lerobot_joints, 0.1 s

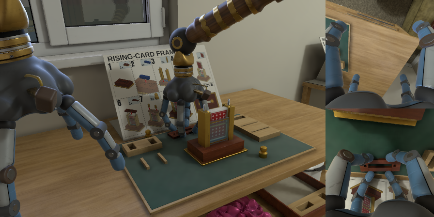R joints 33 60 -105 53 73 -62 -17, 760 -277 776, 0 0 -100, 71 71 0, 52, tips 0 -36 178, 36 -1 178, -1 36 178, -37 1 178. L joints 62 36 -98 111 40 -97 13, 547 143 906, 1 -10 -100, -83 56 -7, 195, tips 0 110 179, 110 0 179, 0 -110 179, -110 0 179. Torso joints 521. Base. Camera 154 155 1127, 81 -47 -35, -52 -85 -5
{"right_j1.pos": 32.8, "right_j2.pos": 60.2, "right_j3.pos": -104.5, "right_j4.pos": 53.0, "right_j5.pos": 72.7, "right_j6.pos": -61.7, "right_j7.pos": -16.5, "right_grip.pos": 27, "right_thumb_x.pos": 0.0, "right_thumb_y.pos": -35.7, "right_thumb_z.pos": 177.9, "right_index_x.pos": 35.7, "right_index_y.pos": -1.1, "right_index_z.pos": 178.2, "right_middle_x.pos": -1.0, "right_middle_y.pos": 35.9, "right_middle_z.pos": 178.0, "right_ring_x.pos": -36.8, "right_ring_y.pos": 1.0, "right_ring_z.pos": 177.7, "left_j1.pos": 62.4, "left_j2.pos": 36.0, "left_j3.pos": -97.8, "left_j4.pos": 110.9, "left_j5.pos": 39.8, "left_j6.pos": -97.5, "left_j7.pos": 12.8, "left_grip.pos": 100, "left_thumb_x.pos": 0.0, "left_thumb_y.pos": 109.8, "left_thumb_z.pos": 178.8, "left_index_x.pos": 109.8, "left_index_y.pos": 0.0, "left_index_z.pos": 178.8, "left_middle_x.pos": 0.0, "left_middle_y.pos": -109.8, "left_middle_z.pos": 178.8, "left_ring_x.pos": -109.8, "left_ring_y.pos": 0.0, "left_ring_z.pos": 178.8, "t1.pos": 521.1, "forward.pos": 0.0, "left.pos": 0.0, "turn_left.pos": 0.0}

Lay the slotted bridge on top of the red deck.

{"right_j1.pos": 33.6, "right_j2.pos": 61.4, "right_j3.pos": -105.7, "right_j4.pos": 55.1, "right_j5.pos": 73.3, "right_j6.pos": -61.8, "right_j7.pos": -15.3, "right_grip.pos": 22, "right_thumb_x.pos": 0.0, "right_thumb_y.pos": -32.3, "right_thumb_z.pos": 176.4, "right_index_x.pos": 29.4, "right_index_y.pos": 0.7, "right_index_z.pos": 176.5, "right_middle_x.pos": 1.0, "right_middle_y.pos": 30.9, "right_middle_z.pos": 176.0, "right_ring_x.pos": -31.8, "right_ring_y.pos": -1.0, "right_ring_z.pos": 175.7, "left_j1.pos": 62.4, "left_j2.pos": 36.0, "left_j3.pos": -97.9, "left_j4.pos": 110.9, "left_j5.pos": 39.7, "left_j6.pos": -97.5, "left_j7.pos": 12.8, "left_grip.pos": 100, "left_thumb_x.pos": 0.0, "left_thumb_y.pos": 109.8, "left_thumb_z.pos": 178.8, "left_index_x.pos": 109.8, "left_index_y.pos": 0.0, "left_index_z.pos": 178.8, "left_middle_x.pos": 0.0, "left_middle_y.pos": -109.8, "left_middle_z.pos": 178.8, "left_ring_x.pos": -109.8, "left_ring_y.pos": 0.0, "left_ring_z.pos": 178.8, "t1.pos": 521.6, "forward.pos": 0.0, "left.pos": 0.0, "turn_left.pos": 0.0}
